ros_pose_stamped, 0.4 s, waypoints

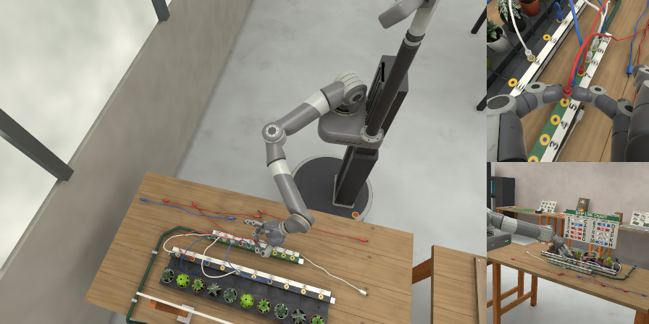R 368 665 130, 68 28 -68, 37 -93 0, 7, tips 0 -18 157, 30 100 174, 0 13 159, -30 94 176. Base. Camera 205 1032 1547, 19 -47 -86, -97 -22 -9
pose: {position: {x: 0.3684, y: 0.6647, z: 0.1296}, orientation: {x: -0.900, y: -0.173, z: -0.393, w: 0.077}}
gripper: {position: 0.0071}
thumb: {thumb_x: 0.0000, thumb_y: -0.0176, thumb_z: 0.1571}
index: {index_x: 0.0303, index_y: 0.0999, index_z: 0.1745}
middle: {middle_x: 0.0000, middle_y: 0.0128, middle_z: 0.1593}
ring: {ring_x: -0.0303, ring_y: 0.0943, ring_z: 0.1759}
base: {forward: 0.0000, left: 0.0000, turn_left: 0.000}

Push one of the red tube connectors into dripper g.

pose: {position: {x: 0.3812, y: 0.6749, z: 0.2746}, orientation: {x: -0.885, y: -0.240, z: -0.385, w: 0.105}}
gripper: {position: 0.0000}
thumb: {thumb_x: 0.0000, thumb_y: -0.0026, thumb_z: 0.1487}
index: {index_x: 0.0303, index_y: 0.0994, index_z: 0.1747}
middle: {middle_x: 0.0000, middle_y: -0.0114, middle_z: 0.1436}
ring: {ring_x: -0.0303, ring_y: 0.0948, ring_z: 0.1757}
base: {forward: -0.0001, left: 0.0000, turn_left: 0.000}
